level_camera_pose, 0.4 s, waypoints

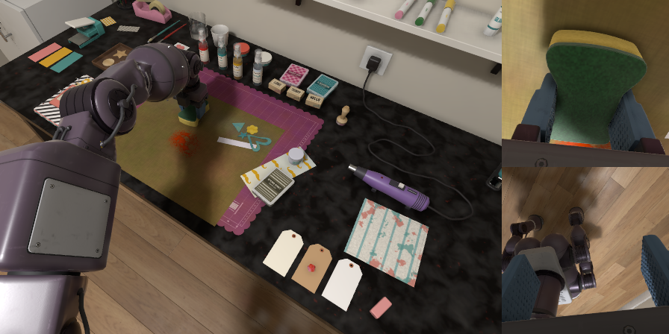R 141 422 -474, 0 100 0, 20 0 -98, 94. L -173 697 681, -1 100 0, 92 1 -40, 46. Camera 726, 1 83 55, 100 -1 0
R535606131500600500520500402094 L457674420499600500592501460046

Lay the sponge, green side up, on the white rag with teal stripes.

R535605131 L451674423499600500592501460043
